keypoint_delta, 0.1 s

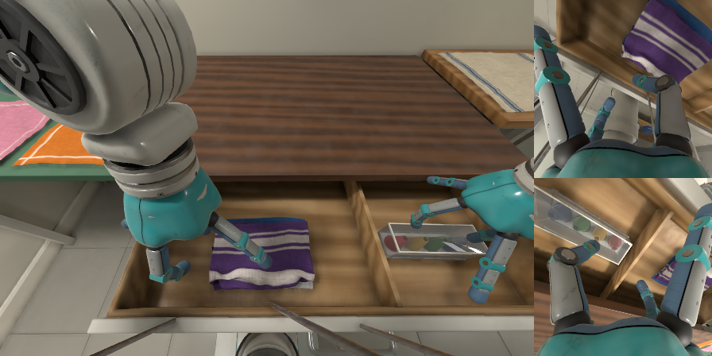R 295 293 96, -7 100 -4, -97 -5 25, 74, tips 0 -48 124, 96 0 109, 0 40 124, -96 0 108. L -96 247 59, -6 97 -23, 24 24 94, 38, tips 0 26 123, 96 0 108, 0 -26 123, -96 0 108. Base. Head -1 56. Camera 1158, 0 83 56, 100 0 0

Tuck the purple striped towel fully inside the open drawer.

R474500497481501516510499476t500507500i500500500m500488500r500500500 L500506500501501504499499495t500500500i500500500m500500500r500500500 B500500500
